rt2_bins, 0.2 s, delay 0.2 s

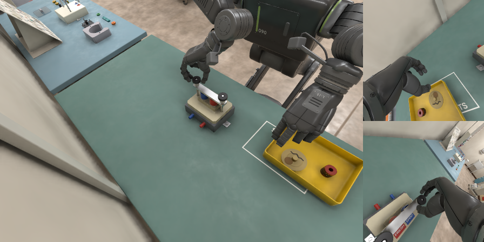R 470 -60 144, 0 0 -100, 37 -93 0, 34, tips 15 23 124, 23 72 125, 6 72 125, -10 40 66, -22 39 60. L 481 262 167, 0 0 -100, -100 1 0, 34, tips 15 -22 125, 23 -71 126, 7 -72 126, -10 -40 66, -21 -39 59. Base. Camera 795 287 606, -31 -47 -83, -71 69 -13

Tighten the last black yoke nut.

0 128 128 128 130 128 208 165 128 128 128 128 128 128 128 128 128 128 128 128 128 128 128 128 128 128 128 128 128 163 128 128 128 128 128 128 128 128 128 128 128 128 128 128 128 128 128 128
